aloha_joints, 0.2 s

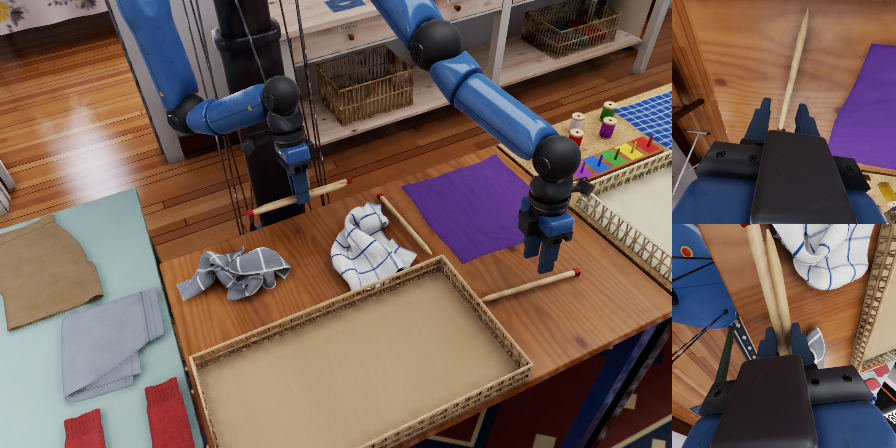R joints -41 -1 120 -10 -108 -59, 371 0 115, 26 0 -97, 96 11 26, 23. L joints 16 54 27 2 -75 -107, 694 386 89, 12 -1 -99, -99 1 -12, 37. Torso joints 704. Base. Camera 1244 -134 872, -70 16 -70, 30 95 -7
[0.279, 0.949, 0.464, 0.040, -1.310, -1.869, 0.40, -0.717, -0.016, 2.088, -0.170, -1.879, -1.029, 0.24, 0.704, 0.000, 0.000, 0.000]

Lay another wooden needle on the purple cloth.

[0.279, 0.937, 0.505, 0.039, -1.341, -1.868, 0.40, -0.718, -0.010, 2.099, -0.171, -1.897, -1.031, 0.19, 0.682, 0.000, 0.000, 0.000]
